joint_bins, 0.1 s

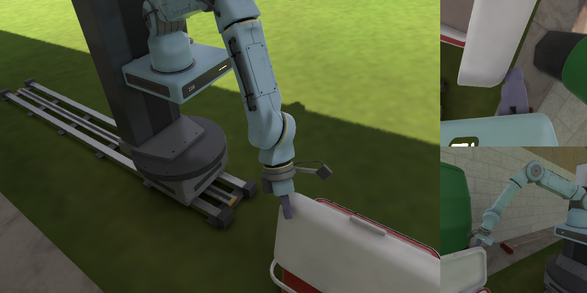R joints 23 64 -3 80 -6 10 118, 680 -300 541, 39 -24 -89, 54 -72 43, 0. Torso joints 300. Camera 842 -702 1088, -50 59 -64, 80 60 -7

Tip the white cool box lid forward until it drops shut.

119 126 124 134 133 124 133 1 128
